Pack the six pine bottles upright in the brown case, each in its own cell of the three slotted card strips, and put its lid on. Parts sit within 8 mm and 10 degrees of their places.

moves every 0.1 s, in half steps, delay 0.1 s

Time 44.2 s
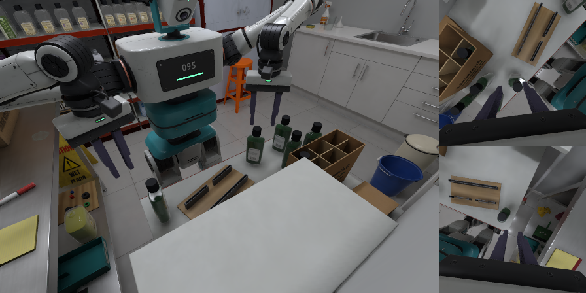C541 R435588338500600500433500426026e362541339 L532594399500600499402501518058e572513461

L489500513502510502500
hold
hold
hold
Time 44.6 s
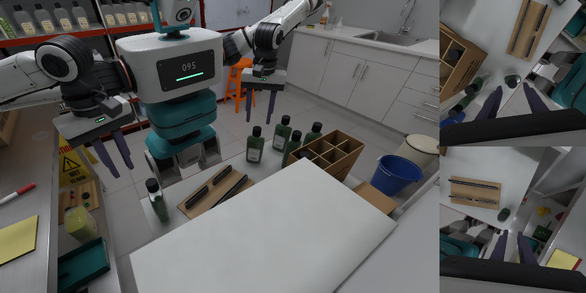C541 R435588338500600500433500426026e362540339 L530594401500600500403500524058e572513462

hold
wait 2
L500514498500504500500
L498528496500506500500
L498540496500506500500
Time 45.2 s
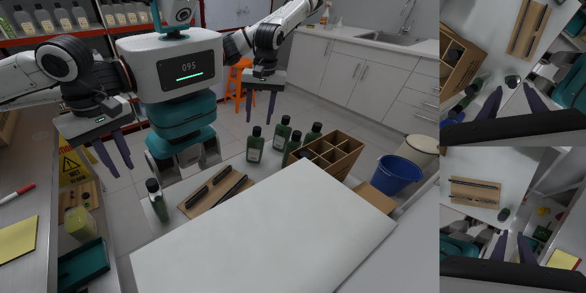C541 R435588338500600500433500426026e362540339 L530595401500600500403500525058e572513461

L500546498
L500542500e503508488
L500532500
L500516500
